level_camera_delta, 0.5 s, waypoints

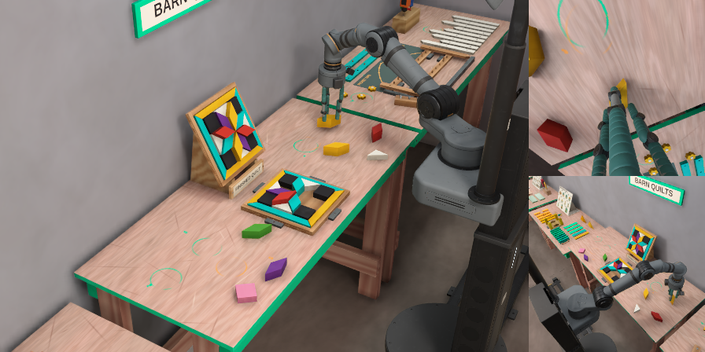R 247 1321 2403, 0 100 0, -97 0 24, 44. Base. Camera 1377, 0 55 83, 100 0 0

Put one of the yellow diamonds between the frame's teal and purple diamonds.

R492442478500506500495
